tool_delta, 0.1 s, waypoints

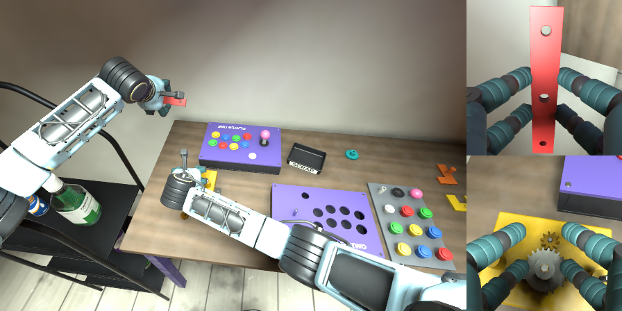R -139 600 417, -6 70 71, 100 1 7, 28, tips 19 -22 131, 19 22 131, -19 22 131, -19 -22 131. L -210 398 543, 1 71 70, -12 70 -71, 16, tips 19 16 130, 19 -16 131, -19 -16 130, -19 16 131. Base. Head -7 50. Camera 681, 0 77 64, 100 0 0

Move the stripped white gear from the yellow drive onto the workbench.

R493500507500500500489t500505500i500494500m500495500r500506500 L499500500499500500486t500486495i500524488m500523489r500477489 B499500500 E502500
